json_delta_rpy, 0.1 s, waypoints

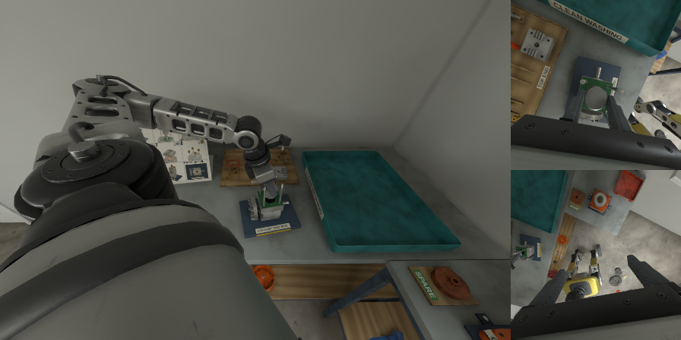R 345 -209 541, 0 0 -100, 0 -100 0, 110. L 346 325 158, 30 -13 -95, -42 -91 -1, 39. Base. Head 53 42. Camera 90 66 553, 45 59 -67, 80 -60 0

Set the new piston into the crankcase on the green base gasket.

{"right": {"position": {"x": -0.2, "y": 0.7, "z": 0.1}}, "left": {"position": {"x": -1.9, "y": 1.4, "z": -8.6}, "rotation": {"roll": -0.5, "pitch": 0.2, "yaw": 0.5}, "grip": 0.31}, "base": {"forward": 0.7, "left": 0.0, "turn_left": 0.0}, "head": {"pan": -0.7, "tilt": -0.2}}
